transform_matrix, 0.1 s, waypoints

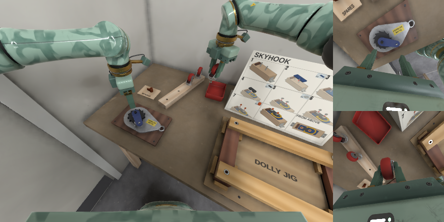R 612 -214 201, 0 -1 -100, -87 -50 0, 28. L 479 140 168, 0 0 -100, -94 -34 0, 63. Base. Head 0 50. Camera 137 0 501, 64 0 -77, 0 -100 0
right matrix: 0.499 -0.867 0.001 0.612 -0.867 -0.499 -0.006 -0.214 0.006 0.002 -1.000 0.201; gripper: 0.028
left matrix: 0.336 -0.942 -0.001 0.479 -0.942 -0.336 -0.002 0.140 0.002 0.002 -1.000 0.168; gripper: 0.063
base: 0.000 0.000 0.000
head: -0.001 0.872

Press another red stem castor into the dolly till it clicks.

right matrix: 0.499 -0.867 0.001 0.612 -0.867 -0.499 -0.007 -0.214 0.006 0.003 -1.000 0.201; gripper: 0.000
left matrix: 0.332 -0.943 0.005 0.479 -0.943 -0.332 0.007 0.140 -0.005 -0.007 -1.000 0.168
base: 0.006 0.026 -0.206
head: -0.007 0.860
